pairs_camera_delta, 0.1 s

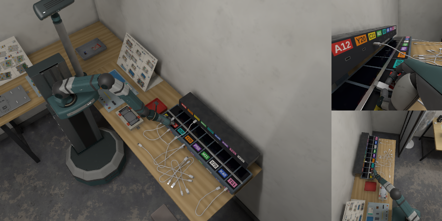R 49 71 1954, 56 2 82, 64 62 -45, 5, tips 18 33 107, 18 59 108, 7 45 62. Base. Camera 1703, -3 -57 -82

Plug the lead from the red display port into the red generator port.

position x=+0 y=+0 z=+0 grip=-5 thumb thumb_x=+0 thumb_y=+6 thumb_z=-3 index index_x=+1 index_y=-7 index_z=-4 middle middle_x=+0 middle_y=-1 middle_z=+0 | base forward=+0 left=+0 turn_left=+0.0
